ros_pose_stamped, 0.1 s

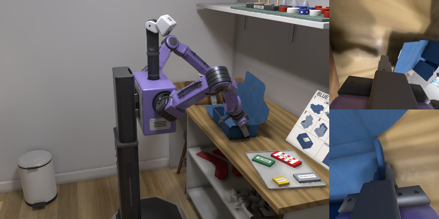R 503 -178 33, 46 10 -88, 1 -99 -11, 12. L 500 255 33, 0 -50 -87, 1 -87 50, 0. Base. Camera -260 -1583 778, 21 91 -37, 97 -23 -1
right_pose: {position: {x: 0.5026, y: -0.1781, z: 0.0330}, orientation: {x: -0.970, y: 0.008, z: -0.239, w: 0.054}}
right_gripper: {position: 0.0124}
left_pose: {position: {x: 0.5000, y: 0.2552, z: 0.0334}, orientation: {x: 0.966, y: 0.006, z: 0.000, w: 0.260}}
left_gripper: {position: 0.0000}
base: {forward: 0.0000, left: 0.0000, turn_left: 0.000}

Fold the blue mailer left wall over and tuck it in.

right_pose: {position: {x: 0.5025, y: -0.1779, z: 0.0334}, orientation: {x: -0.969, y: 0.008, z: -0.239, w: 0.056}}
right_gripper: {position: 0.0004}
left_pose: {position: {x: 0.4995, y: 0.2515, z: 0.0333}, orientation: {x: 0.966, y: 0.006, z: 0.000, w: 0.259}}
